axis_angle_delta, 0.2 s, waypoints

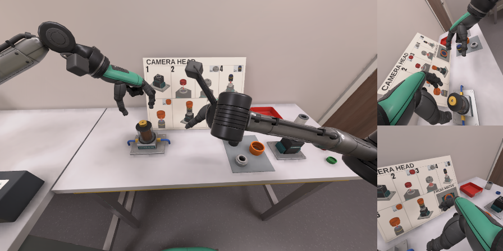R 480 -47 156, 44 46 -77, 71 -70 -1, 86, tips 15 -4 125, 23 97 126, 6 98 125, -10 40 66, -21 39 60. L 506 148 182, 0 0 -100, -52 85 0, 66, tips 15 -5 124, 24 -85 126, 6 -88 125, -10 -40 66, -21 -39 60. Base. Head -2 34. Camera 153 -2 429, 73 -2 -68, -3 -100 0

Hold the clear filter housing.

right position: 0.1 0.0 0.0; rotation: 0.07 0.01 -1.00 0.6; gripper: 5.9; thumb: 0.0 1.5 0.1; index: 0.0 -0.7 0.0; middle: 0.0 -0.7 0.0; ring: 0.0 0.0 0.0; little: 0.0 0.0 0.0
left position: 0.0 0.0 -0.7; rotation: 0.00 -0.01 -1.00 18.3; gripper: 4.4; thumb: 0.0 -1.3 0.0; index: 0.0 0.8 0.0; middle: 0.0 1.2 0.0; ring: 0.0 0.0 0.0; little: 0.0 0.0 0.0
base: 0.0 0.0 -0.1
